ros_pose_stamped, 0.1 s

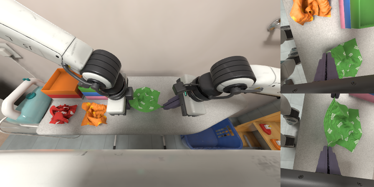R 339 -121 957, 19 28 -94, 98 0 20, 2. L 339 59 960, 19 -7 -98, 98 0 19, 2. Base. Head 0 55. Camera 142 0 1342, 57 0 -82, 0 -100 0
right_pose: {position: {x: 0.3394, y: -0.1207, z: 0.9573}, orientation: {x: -0.686, y: -0.707, z: -0.169, w: 0.028}}
right_gripper: {position: 0.0018}
left_pose: {position: {x: 0.3388, y: 0.0592, z: 0.9601}, orientation: {x: 0.705, y: 0.702, z: 0.044, w: 0.090}}
left_gripper: {position: 0.0018}
base: {forward: 0.0000, left: 0.0000, turn_left: 0.000}
head: {pan: 0.001, tilt: 0.959}

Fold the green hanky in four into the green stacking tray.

right_pose: {position: {x: 0.3264, y: -0.1207, z: 0.9493}, orientation: {x: -0.687, y: -0.707, z: -0.169, w: 0.028}}
right_gripper: {position: 0.0004}
left_pose: {position: {x: 0.3258, y: 0.0592, z: 0.9521}, orientation: {x: 0.705, y: 0.702, z: 0.043, w: 0.090}}
left_gripper: {position: 0.0000}
base: {forward: 0.0002, left: 0.0000, turn_left: 0.000}
head: {pan: -0.001, tilt: 0.958}
